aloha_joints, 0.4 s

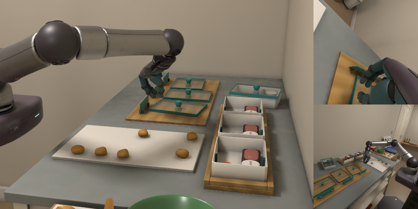R joints 26 69 81 81 -23 73 -121, 502 257 947, 19 43 -88, -91 42 1, 15, tips 15 32 124, 23 62 125, 6 62 125, -10 40 66, -21 39 59. Torso joints 631. Base. Camera 800 -1045 1322, -21 93 -30, 97 22 0
[0.450, 1.212, 1.410, 1.408, -0.405, 1.274, -2.119, 0.16, 0.015, 0.032, 0.124, 0.023, 0.062, 0.125, 0.006, 0.062, 0.125, -0.010, 0.040, 0.066, -0.021, 0.039, 0.059, 0.631, 0.000, 0.000, 0.000]

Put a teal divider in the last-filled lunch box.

[0.255, 1.255, 1.429, 1.343, -0.423, 1.417, -2.256, 0.16, 0.015, 0.032, 0.124, 0.023, 0.062, 0.125, 0.006, 0.062, 0.125, -0.010, 0.040, 0.066, -0.021, 0.039, 0.060, 0.630, 0.000, 0.000, 0.000]
